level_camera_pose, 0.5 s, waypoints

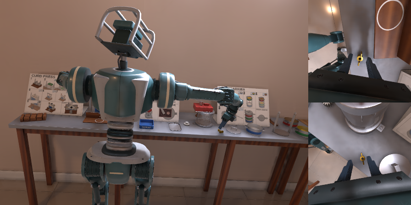R 525 634 1318, -24 95 18, 63 1 78, 43. L -240 665 1296, 0 100 0, 27 0 96, 42. Base. Camera 690, 3 35 94, 100 -8 0
R631659579476595518563501578043 L440666574500600500527500596042 B500500500

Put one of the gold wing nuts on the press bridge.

L440669574500600500527500596009
